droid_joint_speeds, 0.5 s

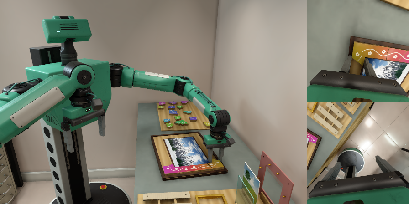R joints 85 49 -58 123 -77 115 -104, 448 -226 293, 0 -1 -100, 0 -100 1, 110. L joints 78 39 -86 77 81 -84 -7, 691 272 35, 0 0 -100, -71 -70 0, 38. Torso joints 558. Base. Camera 981 -581 638, -57 75 -35, 80 60 -1

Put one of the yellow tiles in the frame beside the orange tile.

[0.00, 0.00, 0.00, 0.00, 0.00, 0.00, 0.00, 0.00, 0.00, 0.00, 0.00, -0.01, 0.00, 0.00, 0.00, 0.53, 0.000, 0.000, 0.000, 0.000]
